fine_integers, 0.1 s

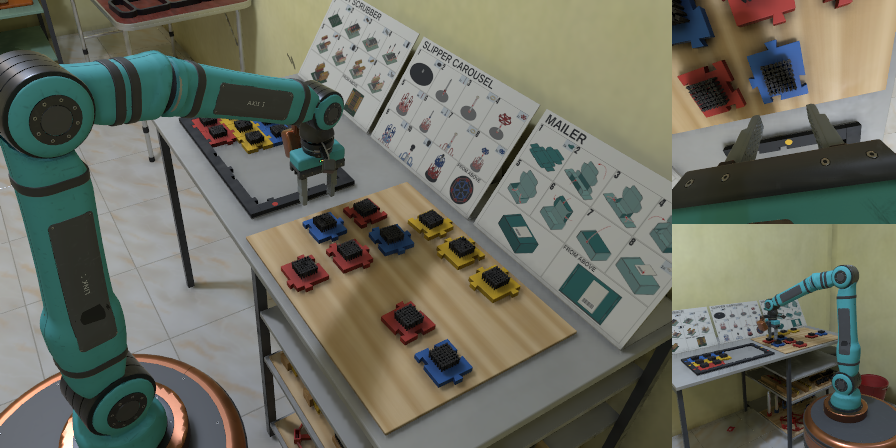R 613 37 79, 0 1 -100, -98 19 0, 58. Camera -84 -807 893, 52 58 -63, 76 -66 2
61294,3744,7887,-19958,24130,126,5819

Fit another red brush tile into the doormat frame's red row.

59709,-3876,7782,-20111,24099,50,5819
